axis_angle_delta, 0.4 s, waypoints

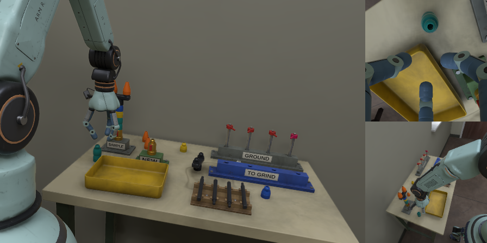R 418 -36 112, 1 0 -100, 50 -87 1, 40, tips 0 -28 147, 24 14 146, -24 14 146. Base. Camera -429 -356 469, 95 8 -31, 11 -99 10

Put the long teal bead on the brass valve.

position: 2.3 3.0 -2.1; rotation: 0.01 -0.01 1.00 27.3; gripper: 4.0; thumb: 0.0 0.0 0.0; index: 0.0 0.0 0.0; middle: 0.0 0.0 0.0
